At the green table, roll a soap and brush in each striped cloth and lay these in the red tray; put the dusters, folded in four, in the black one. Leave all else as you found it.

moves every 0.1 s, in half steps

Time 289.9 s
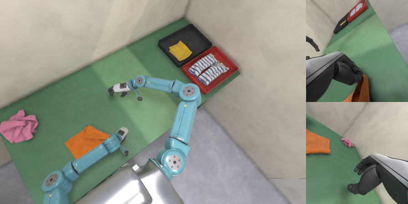C566 R477749363477597500403477499040t515519624i521574625m504574625e566676334 L490774303496600492463491407000t513460624i522450626m504454625e426725239

R485504506500500496500 L528520505498506501500
L517510502499504498500
hold
R500500500 L500500500500500500500
hold
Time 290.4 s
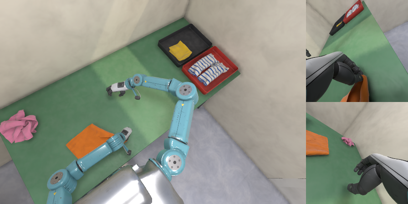C566 R474749364479598500402479499040t515519624i521574625m504574625e563676335 L494778304496599490459489409000t513460624i522450626m504454625e430725240

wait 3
Lt502497498i499500499m500495500
Lt502510500i500484502m500486502
Lt502520500i499478500m499477502
Lt502521501i499479500m500477501
Lt500514500i500487499m501485499
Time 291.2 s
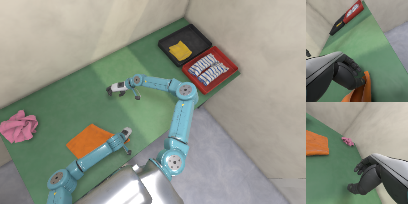C566 R474749364479598500402479499040t515519624i521574625m504574625e563676335 L494778304495599490459489409028t515475625i521431626m503434627e430725240

Lm501492499
hold
hold
hold
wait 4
L497482499502500499500
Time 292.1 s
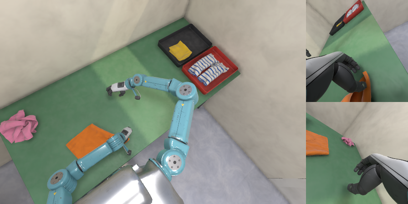C566 R474749364479598500402479499040t515519624i521574625m504574625e563676335 L494778304495599490459489409040t515481624i521426626m504426626e430725240

L492462498504500498500
L478450494505500497500
L463446490505500497500
L449452485505500497500e438478486
L439458480505500497500e430474481
